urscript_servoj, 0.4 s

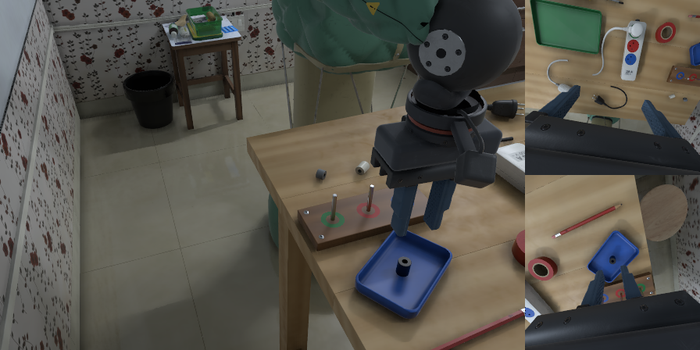R joints -53 144 41 90 121 -68 36, 864 -292 97, 0 0 -100, 0 -100 0, 30. L joints 109 33 -87 105 108 -99 73, 704 45 253, 0 0 -100, 0 -100 0, 110. Torso joints 476. Camera 1182 -533 445, -78 16 -61, 22 97 -3
servoj([-0.9211, 2.5190, 0.7224, 1.5728, 2.1139, -1.1875, 0.6229]) # right
rq_move(186) # right
servoj([1.9023, 0.5775, -1.5185, 1.8254, 1.8927, -1.7209, 1.2804]) # left
rq_move(0) # left
set_torso([0.476])

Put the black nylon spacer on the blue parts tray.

servoj([-0.8885, 2.5195, 0.7345, 1.5591, 2.1370, -1.2345, 0.6106]) # right
servoj([1.9019, 0.5770, -1.5188, 1.8242, 1.8923, -1.7209, 1.2796]) # left
